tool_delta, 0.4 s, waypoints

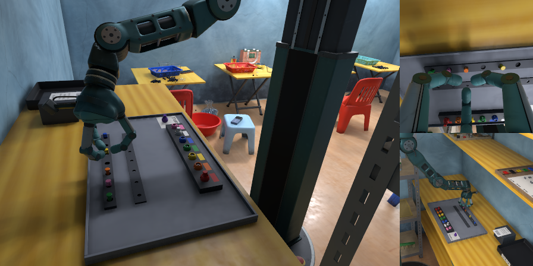R -197 323 500, 0 100 0, 25 0 97, 19, tips 0 -18 137, 16 9 137, -16 9 136. Base. Camera 394, 2 46 89, 100 -5 0

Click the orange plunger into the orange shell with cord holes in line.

R500499532500500500501t500501500i499500500m500500500 B500500500
